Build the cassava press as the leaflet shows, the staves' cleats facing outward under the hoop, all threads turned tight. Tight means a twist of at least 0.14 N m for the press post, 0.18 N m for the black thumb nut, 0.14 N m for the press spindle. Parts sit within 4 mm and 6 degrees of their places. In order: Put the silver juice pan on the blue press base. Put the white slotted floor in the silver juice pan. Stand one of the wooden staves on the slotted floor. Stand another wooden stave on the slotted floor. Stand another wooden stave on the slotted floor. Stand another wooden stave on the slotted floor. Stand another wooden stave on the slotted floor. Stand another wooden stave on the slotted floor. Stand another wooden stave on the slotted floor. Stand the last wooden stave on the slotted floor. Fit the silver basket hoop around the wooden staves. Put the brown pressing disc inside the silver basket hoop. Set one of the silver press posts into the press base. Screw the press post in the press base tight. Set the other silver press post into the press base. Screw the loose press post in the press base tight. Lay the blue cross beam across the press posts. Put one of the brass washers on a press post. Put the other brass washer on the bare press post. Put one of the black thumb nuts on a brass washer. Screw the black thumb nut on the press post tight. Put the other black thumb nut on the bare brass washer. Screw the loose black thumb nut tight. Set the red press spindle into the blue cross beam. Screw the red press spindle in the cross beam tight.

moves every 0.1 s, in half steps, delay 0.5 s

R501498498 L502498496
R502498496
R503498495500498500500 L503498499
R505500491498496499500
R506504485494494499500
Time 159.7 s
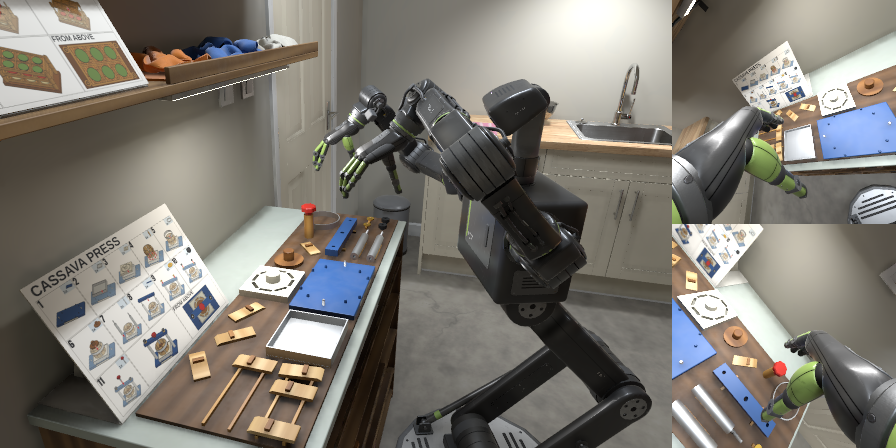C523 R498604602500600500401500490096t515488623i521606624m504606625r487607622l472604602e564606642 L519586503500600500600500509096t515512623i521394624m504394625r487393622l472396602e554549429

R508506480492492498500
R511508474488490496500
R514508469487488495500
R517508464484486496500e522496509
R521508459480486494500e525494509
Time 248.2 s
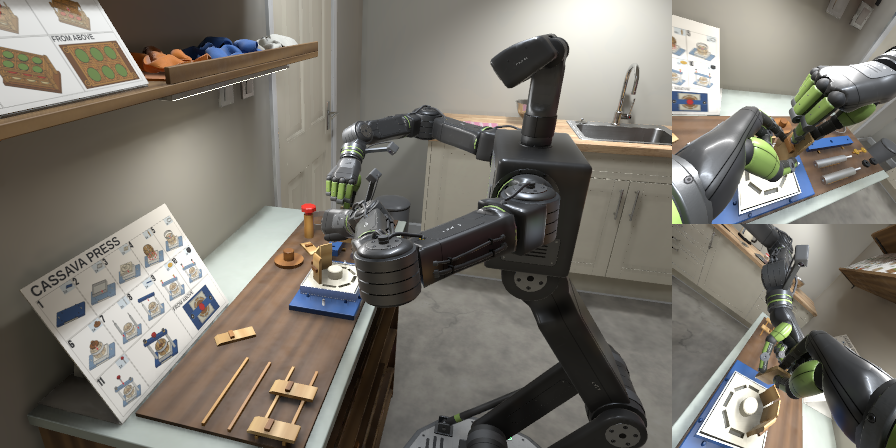C523 R507613533493596473477472407000t515536625i516556626m506543574r490540567l479539559e567574622 L505620530521558579596500474017t515475624i515431625m506455563r490457556l478458551e521584410

Rm500500497r500500497l501501498 Lt500497499i500503499
Rm500500497r500500497l501501498 Lt500501500i500499500
Rt501510497m500500497r500500497l500500498 L503498499502502501500t500503500i500496500
L502496496t500504500i500495500
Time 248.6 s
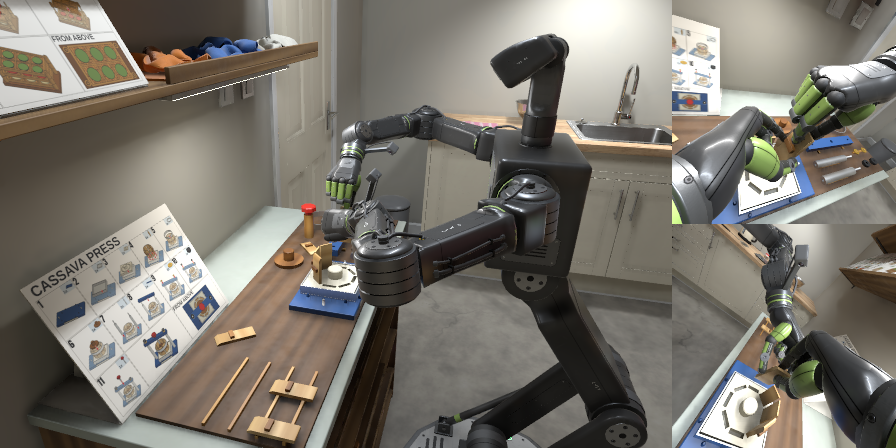C523 R507613533493596473477472407000t516537624i517555625m506544572r490540564l479539557e567574622 L505620530521558579596500474017t515475624i515431625m506455563r490457556l478458551e521584410

Rm500500497r500501497l500500498 L495484479500500500500t500504500
R502500496502500501500 L489472460497500501500t500499500i500501500m500501511r500503510l501503509
R497516485509502505500i501489496m500500497l500501498 L477478449489510508500t500493499i501506499m500501510l501503508
R491534470516502508500 L467492451480522517500t500496500i500504500m500500509l501502507
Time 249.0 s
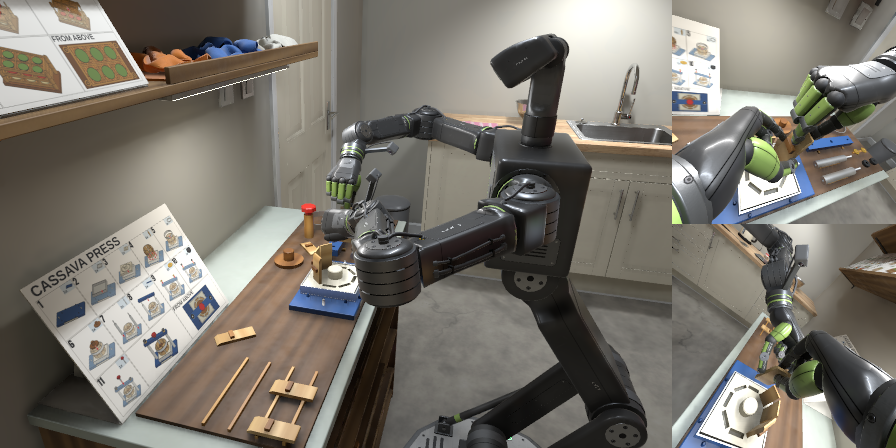C523 R507613533493596473477472407000t516537624i517555626m506544568r490540560l479540554e567574622 L505620530522557579596501473020t515477624i515429625m506455563r490457556l478458551e521584409

R485550460521502511500m500501498r499501499l500501499 L455506461474528520500t500497500i500502500l500500502e506406505
R482558457527504514500 L453516469470532523500t500494499i500505499m500500499r500499499l500500499
R486550463523504512500 L462518478475528521500t500498500i500501500m500500501r500499500l500500501
R492534476514502507500t502510497r500501499 L469512481482520518500t500502500r500500501l500500501
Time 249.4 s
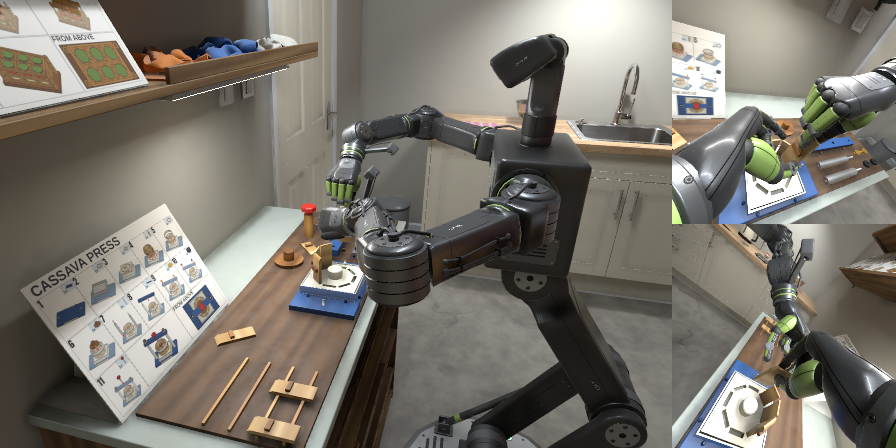C523 R507614533493596474477473407000t516537624i517555626m506544566r490541558l479540552e566574622 L503616524522559578596501472022t515479624i515427625m507457569r490459561l479460555e524581405

R497524485511500506500 L477510483484514514500i500498501
R498520487509500505500e483486477 L480508487486512513500e495510502
R497522485508502506500 L484512487486514509500
R495522484509502505500 L482510486488514510500
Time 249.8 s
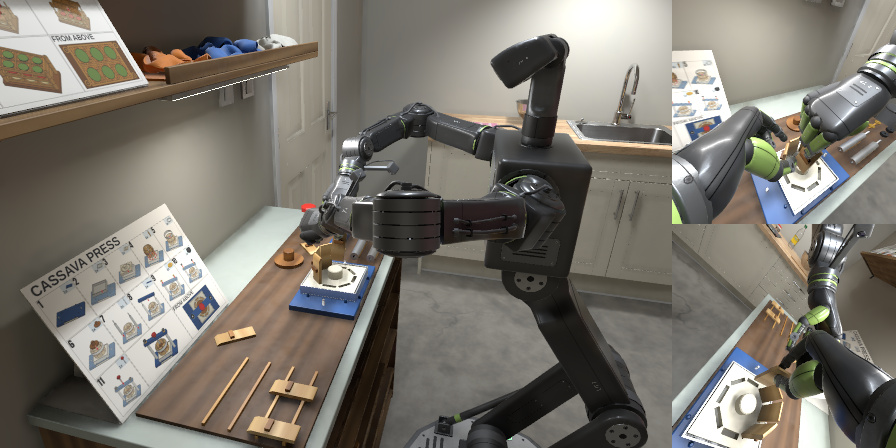C523 R503625525484598491477487404000t515537624i517555625m506545563r490542557l478541551e559570615 L494619515526575560587508452013t515473624i515432624m507456573r490460565l479461559e526563405

R498524487507500504500 L469518477483520516500
R500526496 L448530466472528524500
R502522501502502501500 L434538458468532526500
R501512503 L428542456470532527500
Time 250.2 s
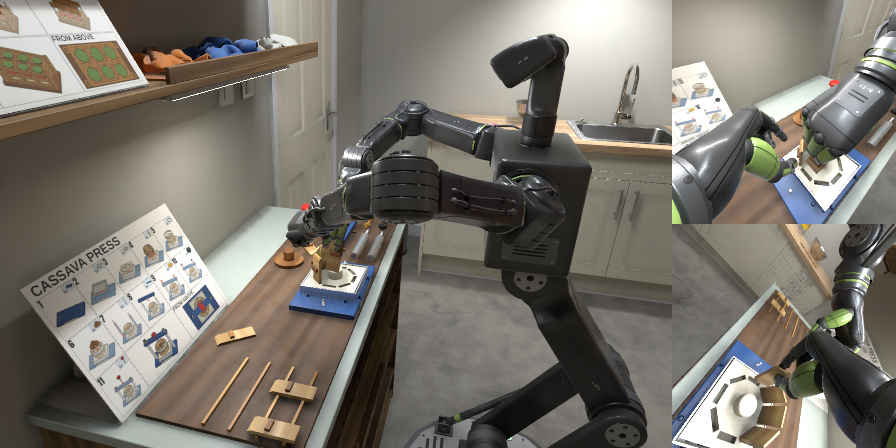C523 R501631522481598498476494403000t516537624i517555625m506545563r490542556l478541551e554567609 L488622512524584549581511442017t515476624i515430625m507456574r490460566l479461560e525553411

R502504501 L428542453472530524500
R504502500 L429542451475526521500e479528527
L429542451482522518500
L429542451483518516500
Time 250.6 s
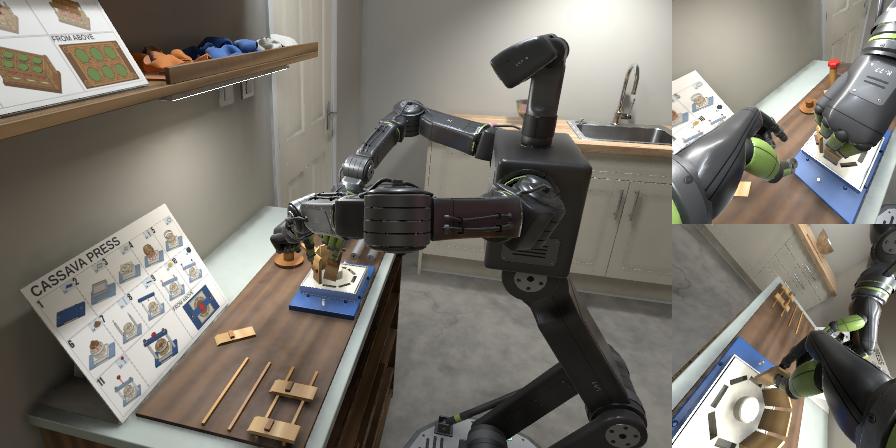C523 R500637519478598503476497403000t516537624i517555625m506545563r490542556l478541551e551567605 L478628505519593531568510428017t515476624i515430625m507456574r490460566l479461560e523563409

L429544451486512513500
L427542450491510509500
L441534458495506506500
L462522473
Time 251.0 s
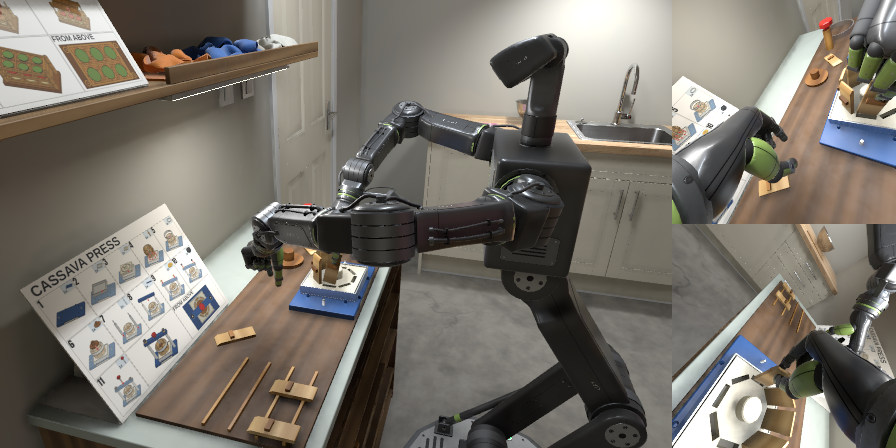C523 R500638520478598503475498403000t516537624i517555625m506545563r490542556l478541551e550568605 L462638494508599510550504414017t515476624i515430625m507456574r490460566l479461560e519570413

R504498502 L481510485498500504500
L492502494
L497498496
hold
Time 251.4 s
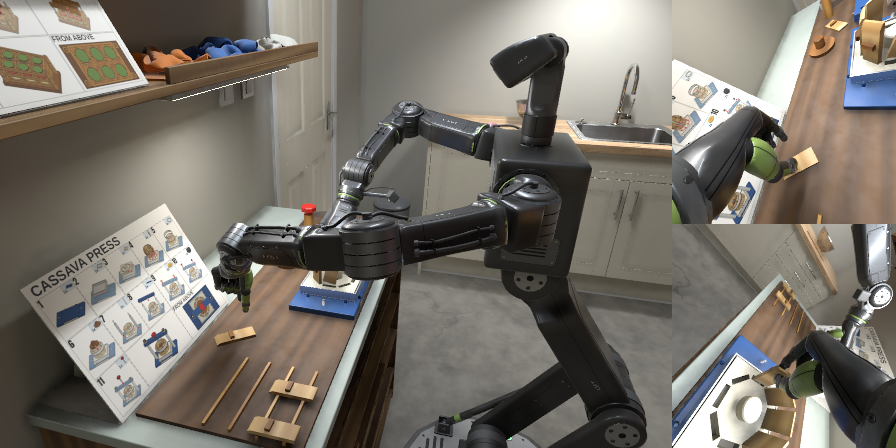C523 R500638520478598503475498403000t516537624i517555625m506545563r490542556l478541551e550568605 L445648483502600501542500409017t515476624i515430625m507456574r490460566l479461560e515579420

L500498500
hold
hold
L504498502
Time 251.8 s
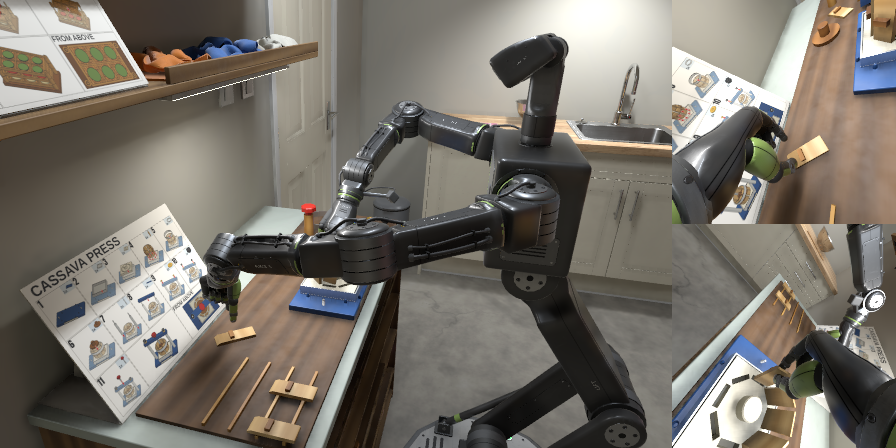C523 R500638520478598503475498403000t516537624i517555625m506545563r490542556l478541551e551568605 L441650479500600500542500409017t515476624i515430625m507456574r490460566l479461560e514584423

hold
hold
L505496503
Rt503510497m500500499r500501499l500501500
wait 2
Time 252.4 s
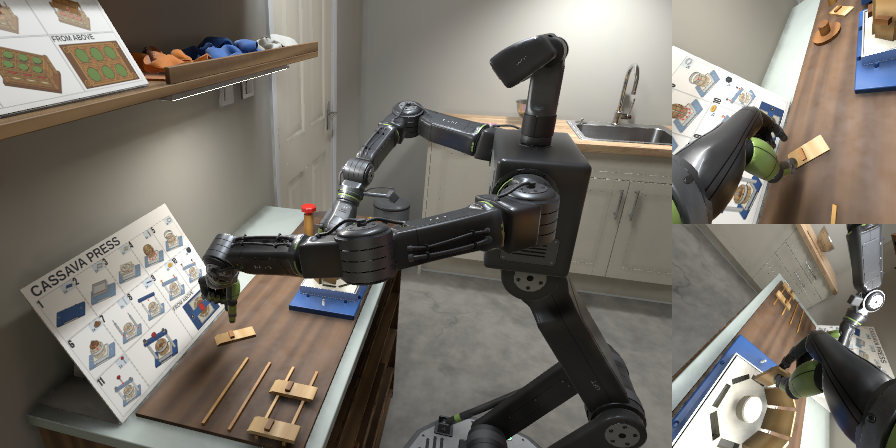C523 R500638520478598503475498403000t516537624i517555625m506545563r490542556l478541551e551568605 L440650479500600500542500409017t515476624i515430625m507456574r490460566l479461560e514584423

R504498502499500502500
R504500502497504505500
R504502500495508506500
R504502500
R504504500
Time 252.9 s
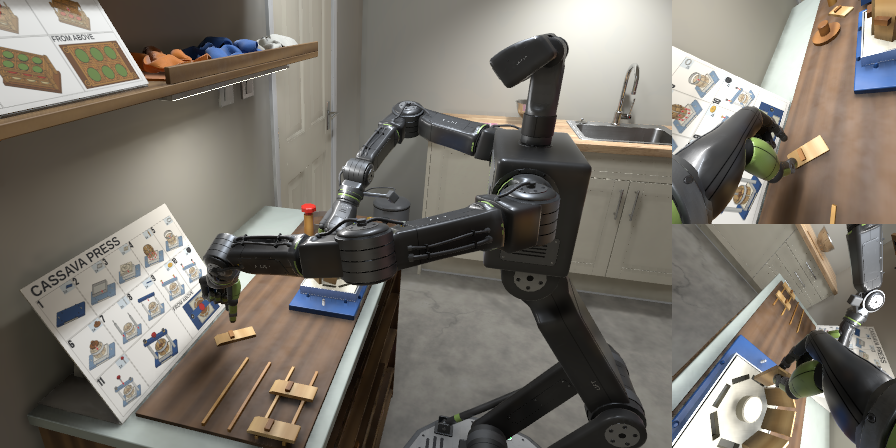C523 R500638520478598503475498403000t516537624i517555625m506545563r490543556l478542551e551568605 L441650479500600500542500409017t515476624i515430625m507456574r490460566l479461560e514584423

R502508501
R502510501
R504508500
R504498502
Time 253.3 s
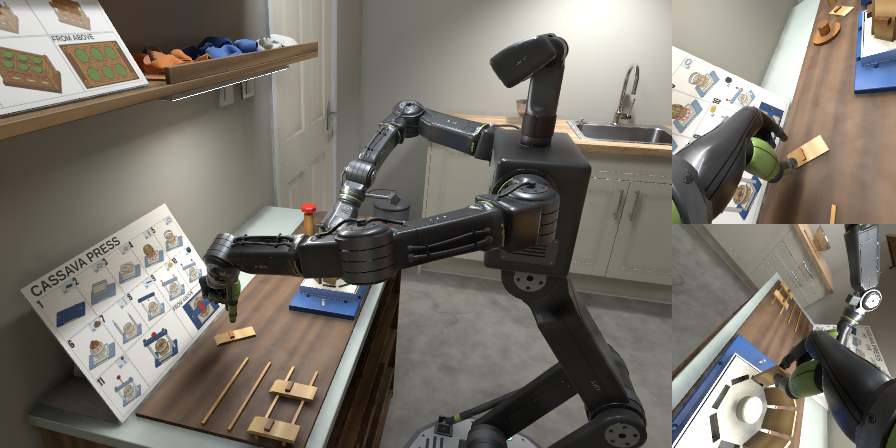C523 R500639519475597502472495404000t517537624i517555625m506545562r490543556l478542551e551568606 L441650479500600500542500409017t515476624i515430625m507456574r490460566l479461560e514584423

hold
hold
hold
hold
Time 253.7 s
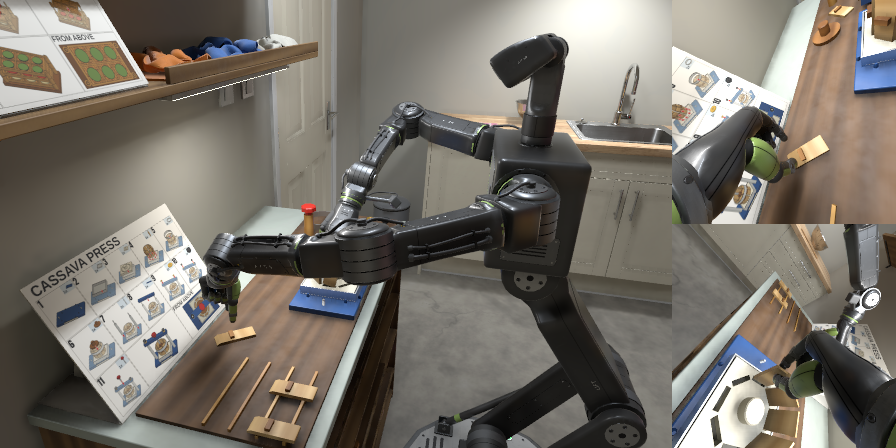C523 R500640519475597501472494404000t517537624i517555625m506545562r490543556l478542551e551569606 L441650479500600500542500409017t515476624i515430625m507456574r490460566l479461560e514584423

hold
hold
R503492499
R503488499
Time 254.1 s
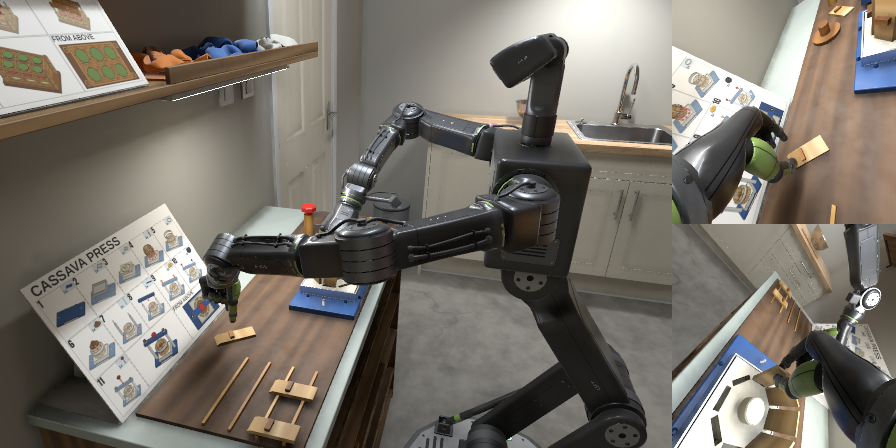C523 R500640520475597502472494404000t517537624i517555625m506545562r490543556l478542551e551569606 L441650479500600500542500409017t515476624i515430625m507456574r490460566l479461560e514584423

R504488500
hold
R504494502t500511496
hold
R504496500501500503500
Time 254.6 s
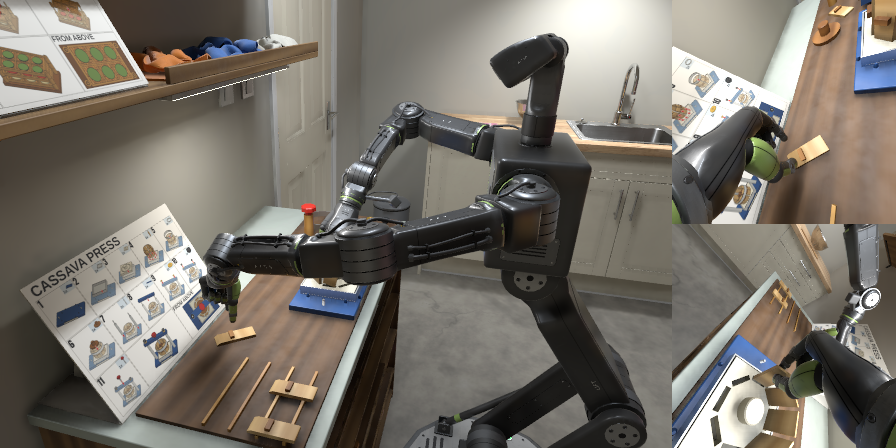C523 R500639519475597502472494404000t517537624i517555625m506545562r490543556l478542551e551568605 L441650479500600500542500409017t515476624i515430625m507456574r490460566l479461560e514584423

hold
hold
hold
hold
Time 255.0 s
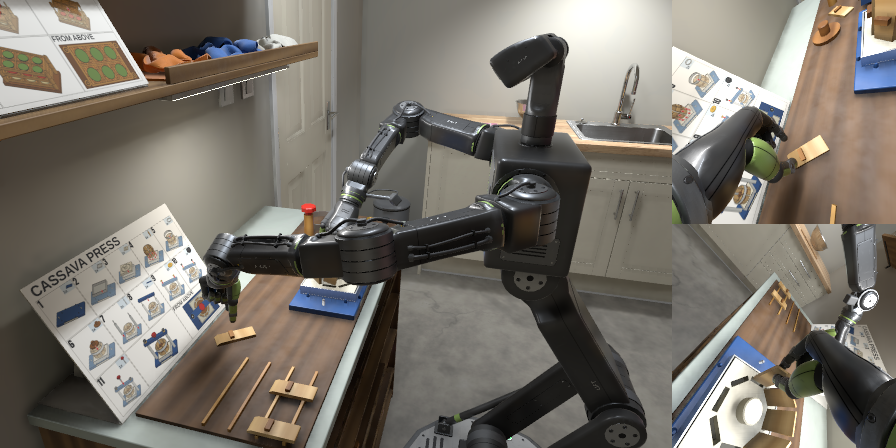C523 R500638519475597501472494404000t517537624i517555625m506545562r490543556l478542551e551568606 L441650479500600500542500409017t515476624i515430625m507456574r490460566l479461560e514584423

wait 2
R502500501500498500500
R501504503500494500500
R501508503500494500500
R501510503500496500500
R504510502
R507506499
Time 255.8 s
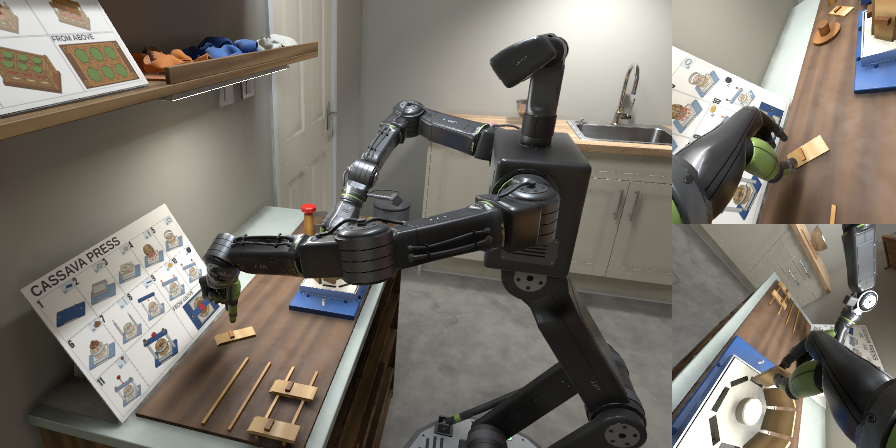C523 R500638519474597502472495404000t516537624i517555625m506545562r490543556l478542551e551568606 L441650479500600500542500409017t515476624i515430625m507456574r490460566l479461560e514584423

R509502500
R504502502498500495500
R495502504497500489500e496508495
R489502503496500486500
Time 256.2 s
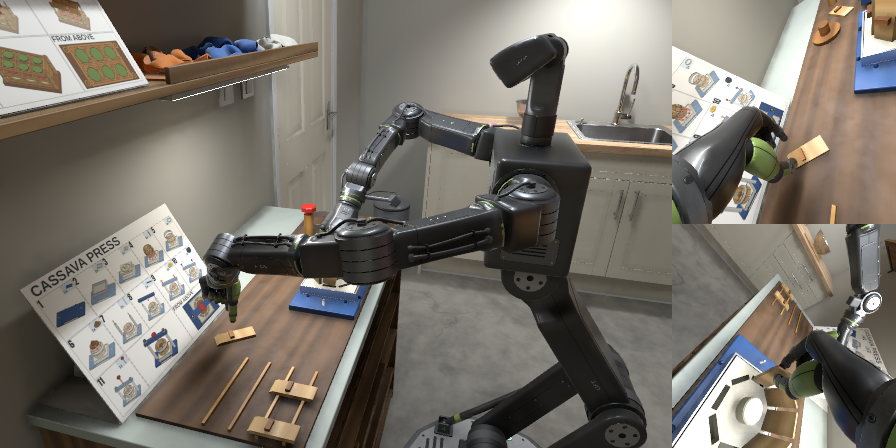C523 R500640519475597501476495403000t516537624i517555625m506545562r490543556l478542551e551569606 L441650479500600500542500409017t515476624i515430625m507456574r490460566l479461560e514584423

R488500505496500486500
R490502506496500486500
R491502504496500486500
R491504504496500486500
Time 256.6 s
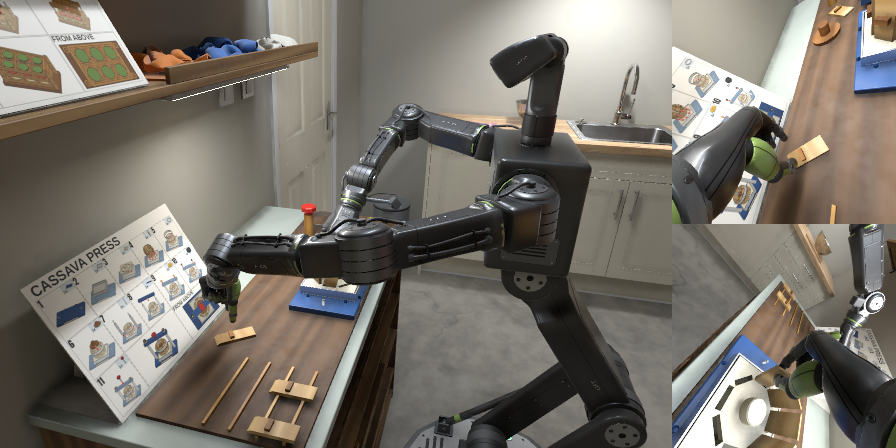C523 R501641519476597501476495403000t516537624i517555625m506545562r490543556l478542551e551570606 L441650479500600500542500409017t515476624i515430625m507456574r490460566l479461560e514584423

R491504504496502486500
R495506504496500491500e497516494
R500508504
R502506505497500501500
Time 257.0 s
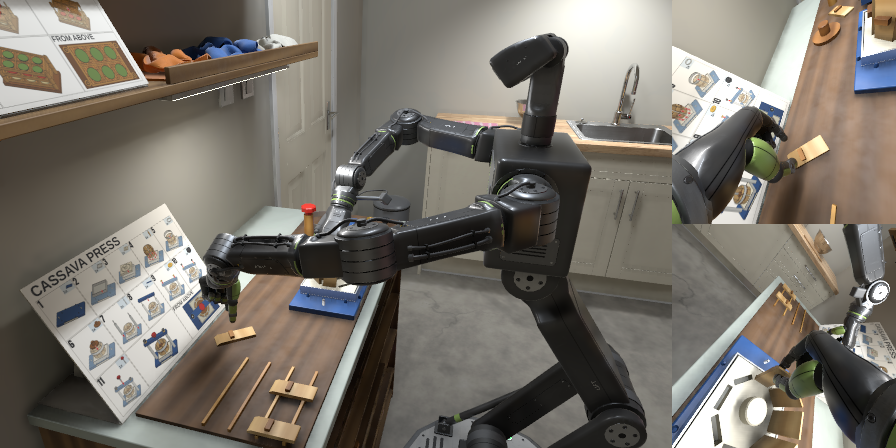C523 R498642520486599498475494403000t516537624i517555625m506545562r490543556l478542551e550574605 L441650479500600500542500409017t515476624i515430625m507456574r490460566l479461560e514584423

hold
hold
hold
Rt501509498i501491497 L502518501
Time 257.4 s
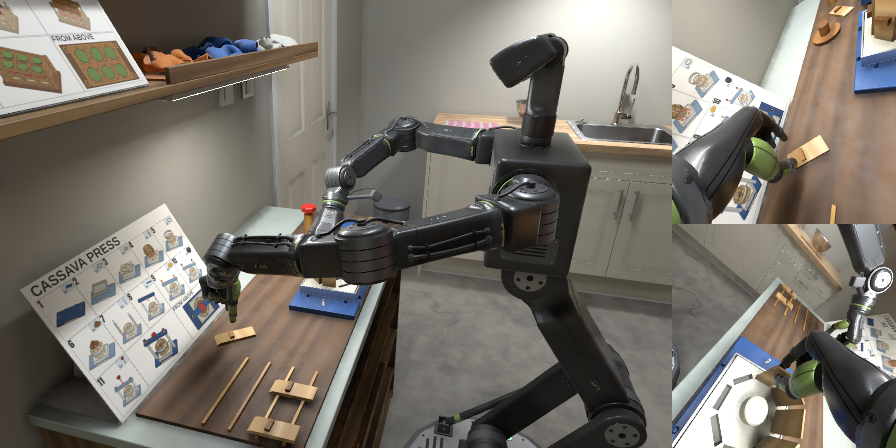C523 R496644520496600495475494403000t516537624i517555625m506545562r490543556l478542551e549578604 L441650479500600500542500409017t515476624i515430625m507456574r490460566l479461560e514584423

R502500501500502500500t500504499i500496499 L502540501
Rt500499500i500501500 L503548504499500502500
Rt500497500i500503500 L503540504
Rt500495500i500504500 L504532502
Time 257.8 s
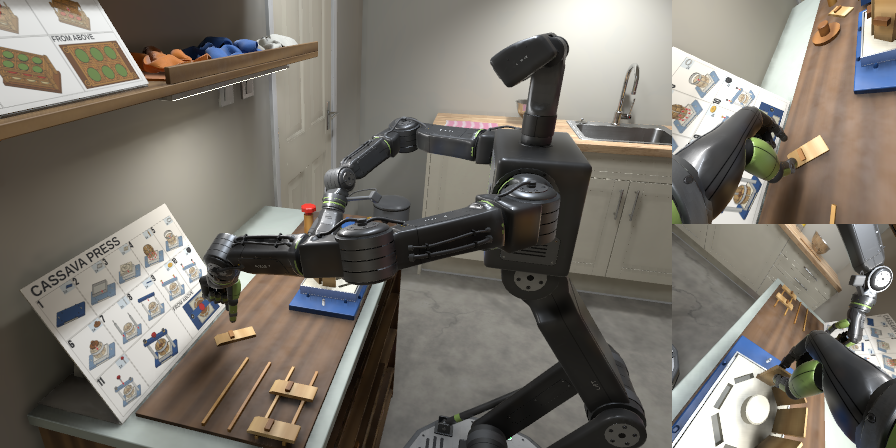C523 R496645521496600493475493404000t516537624i517555625m506545562r490543556l478542551e549579604 L441650479500600500542500409017t515476624i515430625m507456574r490460566l479461560e514583423

R504496500t500499500i500502500m500500502r500499501l500499501 L504524502t500495500i500505500
R504478500t500494500i499507500m500499504r500498504l501498502 L504516502
R504460502t499495500i499507500m500499504l500499503 L502506501i500505500
R504450502m500499507r500499507l501498505 Lt500496500i500505500
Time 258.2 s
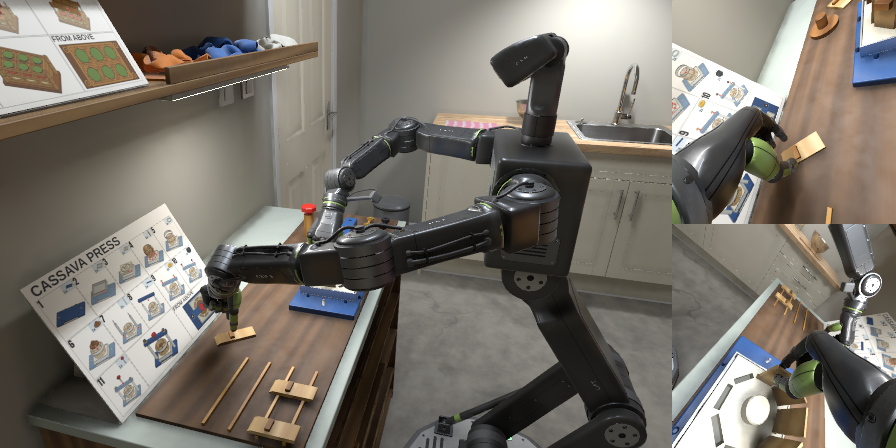C523 R496645521496600493474493404000t516536624i516556626m506545562r490543556l478542551e549579604 L441657479500600500542500409017t515476624i515430625m507456574r490460566l479461560e513588425

R504454500500498500500r500499505 L504498502t499500500i500502500
R502470501t500499500m500501504r500499504l500500503 Lt500495499i500505498m500500499r500500499l500500499
Rt500499500m500500502r500500502l500500502 Lt501491498i501509497m500500497r500500497l501500497
Rm500500502r500500502 Lt501489497i501510497
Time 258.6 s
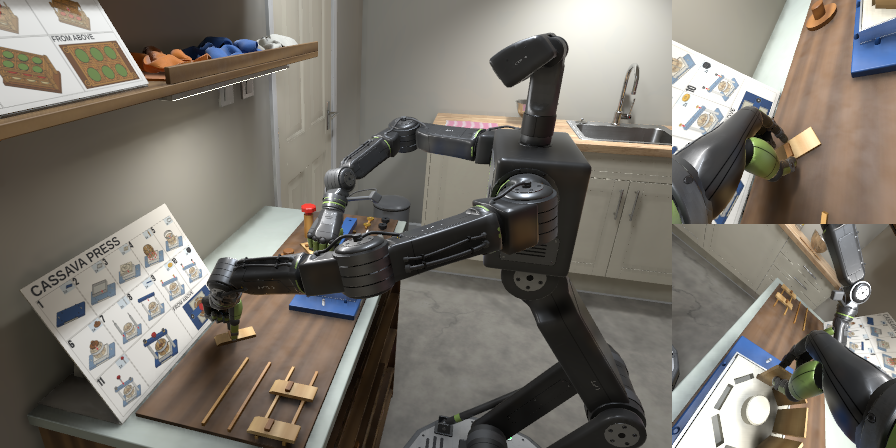C523 R496644521496600494474493404005t516533624i516560626m506544564r490542557l478541552e549578604 L441664480499600500542500409012t515473624i516434625m507456574r490460566l479461560e513591426

Rm500500502r500500502l500500502 Lt501489497i502511497m500500497r500500497
Rm500500502l501500501 Lt501489497m500500497r500500497l501500497
Rl501500501 Lm500500497
L504494502m500500497r500500497
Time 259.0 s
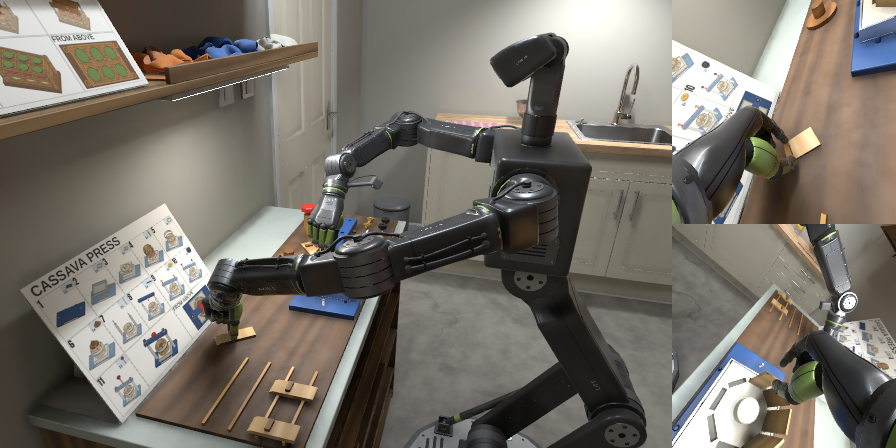C523 R496635521495600494475493404012t515528624i516566626m507543571r490540564l478539557e550574605 L441664480499600500542500409011t515472624i515436626m507456574r490460566l479461560e513592426

L504480502m500500497r500500497l500500498
L505458503501500503500
L514432507499502506500m500500497r500499497l500500498e504454475
R504494500500502500500 L522410514497504510500e508438468
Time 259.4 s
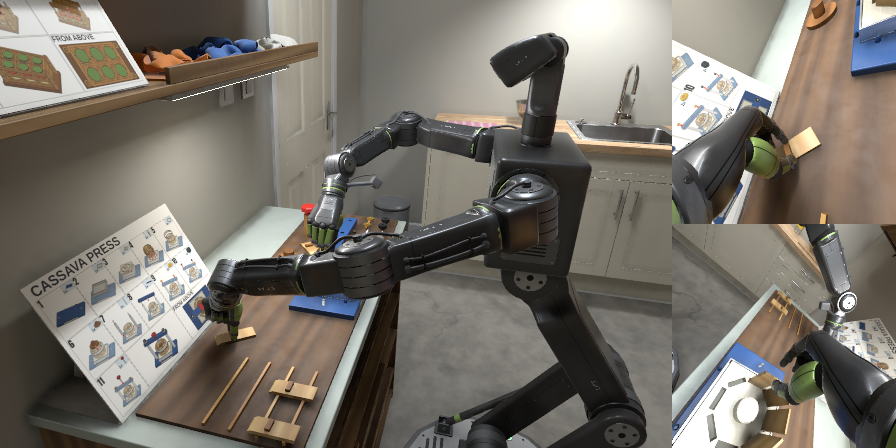C523 R496635521496600494475493404012t515527624i516566626m507544573r490540566l478540559e550574605 L441664480499600500542500409009t515470624i515436625m507456571r490460562l479461556e513592426

R504476505502516496500e503468499 L532398521498504512500m500500497l500499499e512434464
R503456508504530493500e507438499 L536394526496504516500e520434466
R502434513506546489500 L543396530494506520500m500499498r499499499l500499499e520432470
R504424514508556489500 L548404534495506522500e519440476
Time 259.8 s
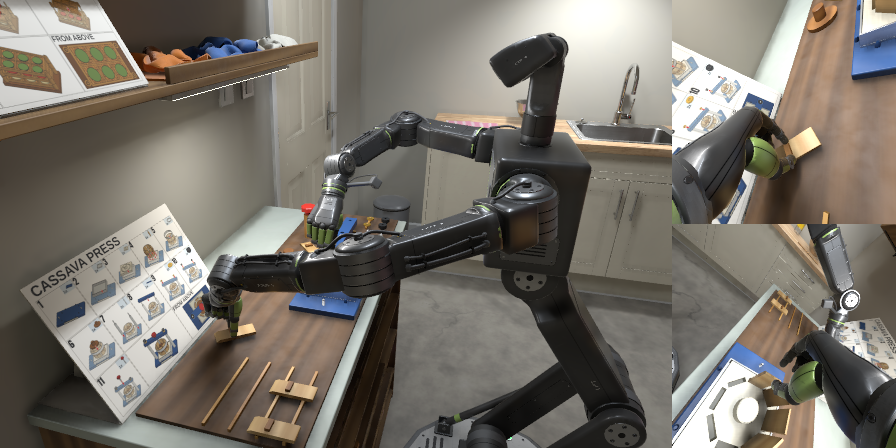C523 R496635521496600494475493404012t515527624i516566626m507543574r490540566l479539559e550574605 L441660480499600500542500409009t515470624i516436625m507456567r490460559l479461554e514590425

R501416516509560487500 L557414541495508527500e523440478
R501416514507558486500 L568430547492510532500r500498499l500499499e524436485
R501424514507556486500 L574458553490510536500e517442498
R501430514508552489500 L578484554490510536500e507468504
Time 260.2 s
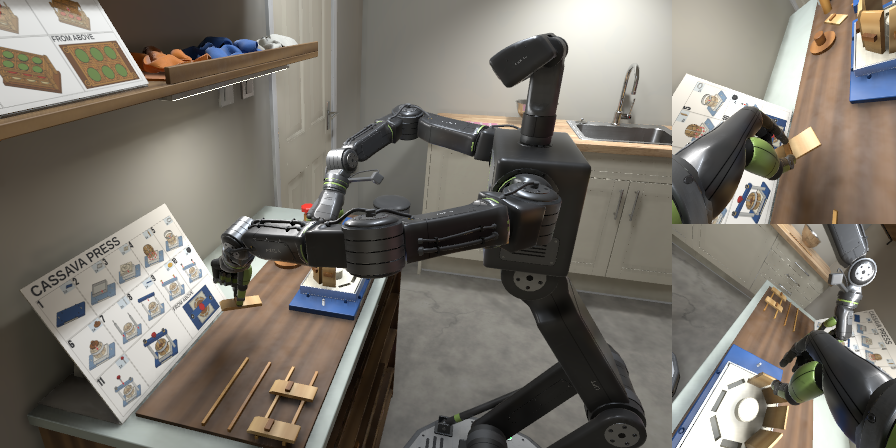C523 R496631522498600496464495407012t515527624i516566626m507543574r490540566l479539559e551567605 L446640484489599498539502408009t515470624i516436625m507456564r491459557l479460552e517575416

R501432514508550489500 L580498558492512537500e495514502
R500428513507552486500 L583502562490514540500e482542509
R501432514507552486500 L586502561490512545500
R504440514508550489500 L590500565491514547500
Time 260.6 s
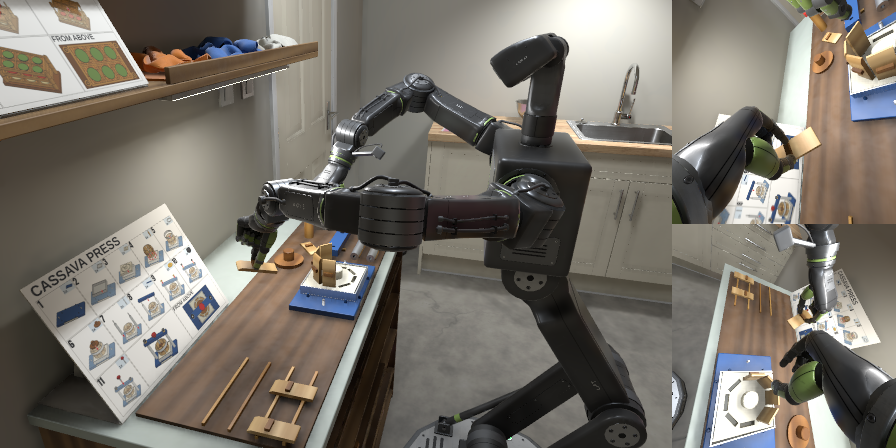C523 R496614525507600501429506430012t515527624i516566626m507543574r490540566l479539559e556546601 L457622492469595495532506406009t515470624i516436625m507455563r490458556l478459551e522561411

R509460514507542490500 L594500570490514549500
R510486512505532491500 L593502572490514549500
R513514509503520495500 L594502570490514549500e456530622
R517540507502510496500 L592498566490514549500e466526638
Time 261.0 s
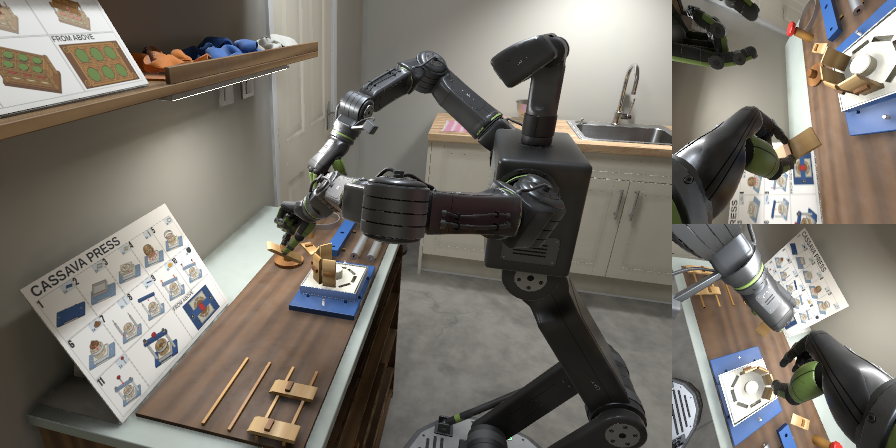C523 R496599528517598503409517463012t515527624i516566626m507543574r490540566l479539559e560532593 L473620503444582492522506403009t515470624i516436625m507455563r490457556l478459551e522562412

R519552503 L582492559491512543500e477518630
R515544501 L557488541493508530500
R512530499 L532490521495504518500
R508518497 L516492508497502510500
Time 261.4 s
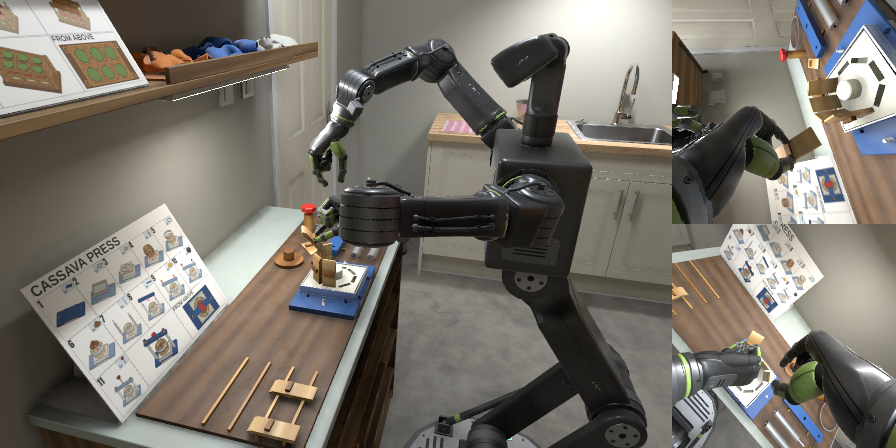C523 R497591530525597501403525494012t515527624i516566626m507543574r490540566l479539559e563525587 L491620518418557495510505401009t515470624i516436625m507455563r490457556l478459551e513569427

R504508497 L510496503
R504502497 L506498501499500502500
R503500499 L504498502499500502500
hold
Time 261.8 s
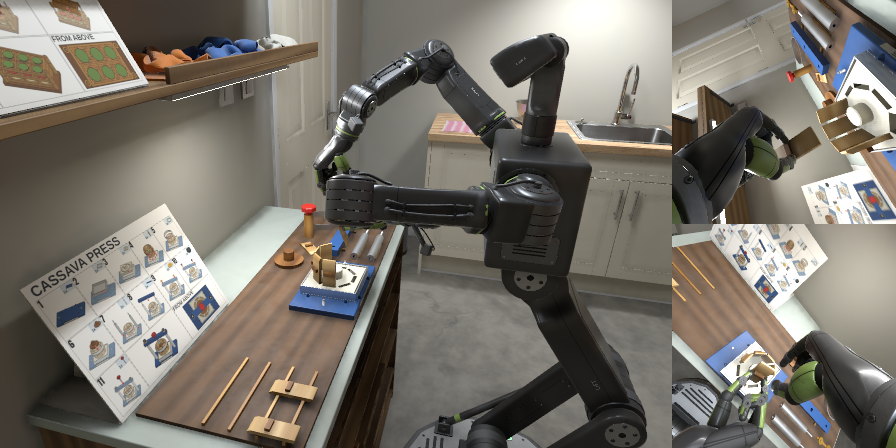C523 R500600531527596501404527499012t515527624i516566626m507543574r490540566l479539559e562526587 L507618530405530500500501400009t515470624i516436625m507455563r490457556l478459551e508573452

hold
L501498498
hold
R504506500500502500500t500501500i500497499
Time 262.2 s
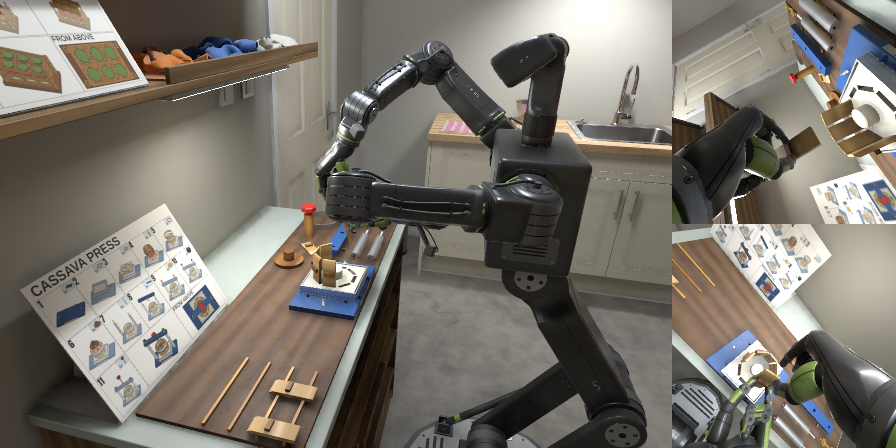C523 R501603531527596501404527499012t515527624i516566626m507543574r490540566l479539559e562527587 L510617532403526501499499400009t515470624i516436625m507455563r490457556l478459551e508573457

R505524498500504496500t500505499i500493498m500500499r500500499l500500499e485518503
R508540497501504494500t500501500i500498500m500500501r499500500l500499500e475530505
R510544498500504496500t500504499i500496499m500500499r500500499
R513536500t500502501i500498501m500500501r500500501l500500501
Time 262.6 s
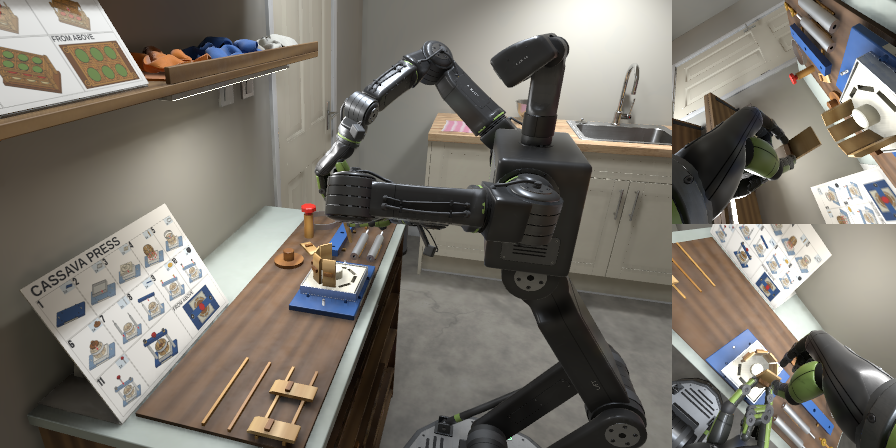C523 R501603531527596501404527499012t515527624i516566626m507543574r490540566l479539559e562527587 L510617532403526501499499400009t515470624i516436625m507455563r490457556l478459551e508573457

R511520501
R506508501t500502501i500498501
Rt500505500i501495500
Rt500505500i501495500
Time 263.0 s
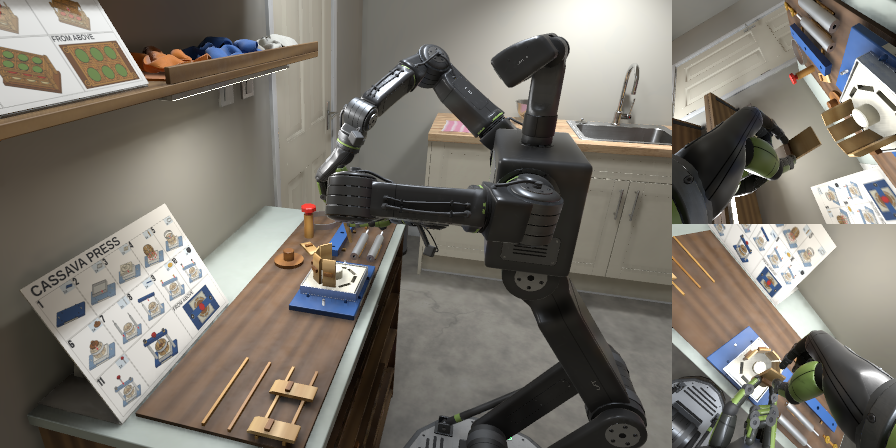C523 R502609531530595500405530501008t515530624i516562625m507543574r490540566l479539559e558531588 L510617532403526501499499400009t515470624i516436625m507455563r490457556l478459551e508573457

Rt500505500i501494500
Rt500501500i500497500
Rt500505498i500495498m500500499r500500499l500500499
Rt500509497i501491496m500500497r500500497l500500497
